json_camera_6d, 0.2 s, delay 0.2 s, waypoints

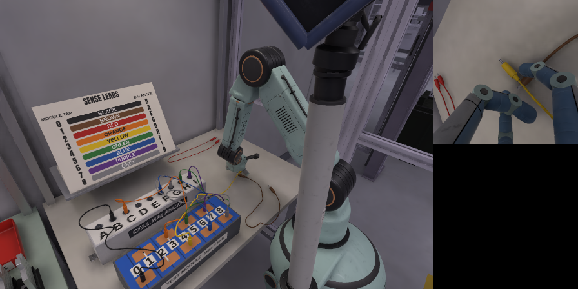R 114 108 1121, 25 32 91, -34 91 -22, 42, tips 0 28 102, 25 14 148, -26 15 147. Base. Camera 742, 3 -84 -54
{"arm": {"position": [0.114, 0.108, 1.121], "rotation": [0.906, 0.254, -0.338, -0.340, 0.913, -0.225], "gripper": 0.042, "thumb": [0.000, 0.028, 0.102], "index": [0.025, 0.014, 0.148], "middle": [-0.026, 0.015, 0.147]}, "base": [0.000, 0.000, 0.000]}

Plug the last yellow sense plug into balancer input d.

{"arm": {"position": [0.114, 0.108, 1.121], "rotation": [0.907, 0.256, -0.336, -0.342, 0.912, -0.228], "gripper": 0.028, "thumb": [0.000, 0.028, 0.102], "index": [0.016, 0.009, 0.147], "middle": [-0.016, 0.010, 0.146]}, "base": [-0.001, 0.000, 0.000]}
